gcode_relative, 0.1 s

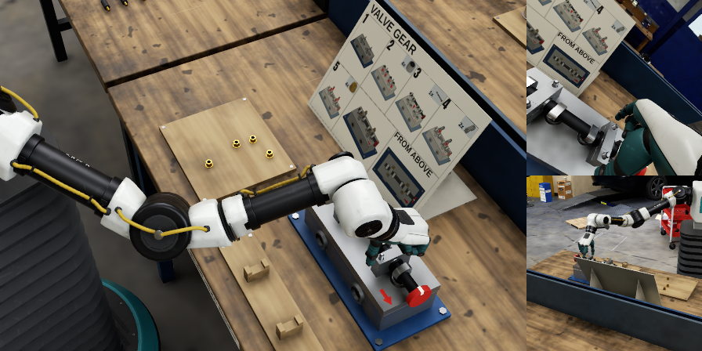R 494 -673 134, 0 0 -100, 97 -24 0, 57, tips 15 -2 125, 15 96 125, 6 44 73, -10 41 64, -22 40 57. Base. Camera -161 -1059 1197, 43 48 -76, 75 -66 0

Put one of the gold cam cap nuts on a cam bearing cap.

G91 G1 X0.2 Y8.0 Z11.5 A-0.1 B0.0 C0.5 S52.7
M100 (thumb) -0.1 5.0 0.0
M100 (index) 0.0 -6.5 0.0
M100 (middle) 0.0 0.1 1.2
M100 (ring) 0.0 -1.1 0.8
M100 (little) 0.6 -0.7 1.1
